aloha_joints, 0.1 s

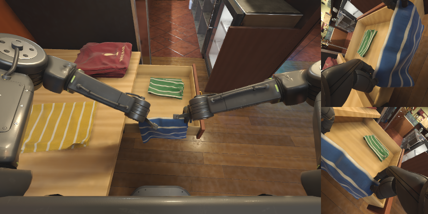R joints 93 37 -126 120 46 -62 101, 431 -119 777, -22 0 -98, 98 0 -22, 0, tips 15 43 101, 19 53 106, 3 47 105, -11 43 102, -23 45 92. L joints 98 22 -131 116 48 -65 85, 439 92 777, -10 35 -93, -92 32 22, 0, tips 14 -43 100, 19 -53 106, 3 -50 105, -11 -44 103, -24 -45 92. Torso joints 666. Base. Head 0 54. Camera 127 -1 1326, 58 0 -81, 0 -100 0
[1.705, 0.387, -2.279, 2.029, 0.835, -1.131, 1.478, 0.00, 0.014, -0.043, 0.100, 0.019, -0.053, 0.106, 0.003, -0.050, 0.105, -0.011, -0.044, 0.103, -0.024, -0.045, 0.092, 1.627, 0.650, -2.192, 2.100, 0.797, -1.074, 1.757, 0.00, 0.015, 0.043, 0.101, 0.019, 0.053, 0.106, 0.003, 0.047, 0.105, -0.011, 0.043, 0.102, -0.023, 0.045, 0.092, 0.666, 0.000, 0.000, 0.000, -0.001, 0.950]

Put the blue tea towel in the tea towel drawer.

[1.651, 0.399, -2.234, 1.907, 0.867, -1.075, 1.364, 0.00, 0.019, -0.069, 0.080, 0.016, -0.026, 0.093, 0.004, -0.039, 0.099, -0.011, -0.044, 0.103, -0.024, -0.045, 0.092, 1.615, 0.622, -2.188, 1.977, 0.861, -0.999, 1.672, 0.00, 0.019, 0.072, 0.079, 0.016, 0.026, 0.094, 0.004, 0.037, 0.099, -0.011, 0.043, 0.102, -0.023, 0.045, 0.092, 0.668, 0.000, 0.000, 0.000, -0.002, 0.949]
